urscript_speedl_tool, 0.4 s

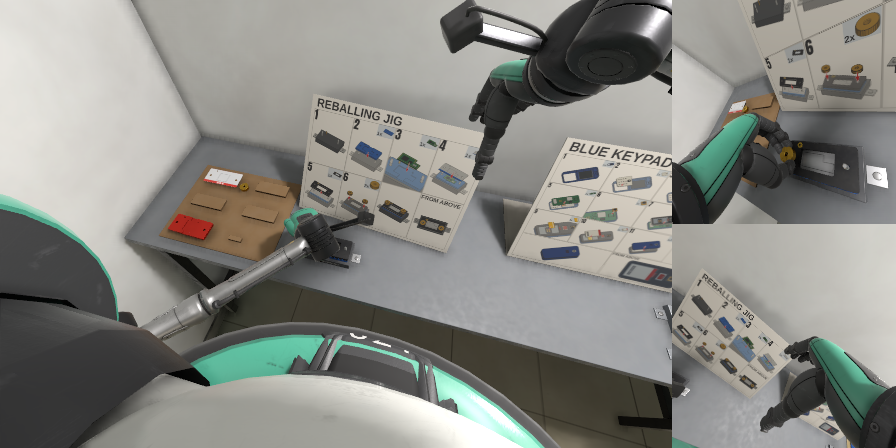R 202 274 311, 0 100 0, 25 0 97, 96, tips 15 -12 123, 21 106 124, 4 106 125, -13 107 122, -28 104 102. L -58 608 338, -1 100 1, 38 1 -93, 16, tips 15 -32 123, 24 -64 125, 6 -62 124, -10 -40 59, -21 -40 53. Base. Camera 665, 0 85 53, 100 0 0

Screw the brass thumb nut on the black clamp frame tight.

speedl(in_tool([0.000, 0.000, 0.000, 0.00, 0.00, 0.00]), a=5) # right
rq_move(0) # right
set_thumb([0.000, 0.000, 0.000]) # right
set_index([0.000, 0.000, 0.000]) # right
set_middle([0.000, 0.000, 0.000]) # right
set_ring([0.000, 0.000, 0.000]) # right
set_little([0.000, 0.000, 0.000]) # right
speedl(in_tool([-0.003, -0.002, 0.003, 0.00, -0.01, 2.05]), a=5) # left
rq_move(254) # left
set_thumb([0.000, -0.006, -0.002]) # left
set_index([0.000, 0.000, 0.000]) # left
set_middle([0.000, 0.000, 0.000]) # left
set_ring([-0.001, -0.002, -0.002]) # left
set_little([-0.001, -0.002, -0.003]) # left
set_base([0.000, 0.000, 0.000])
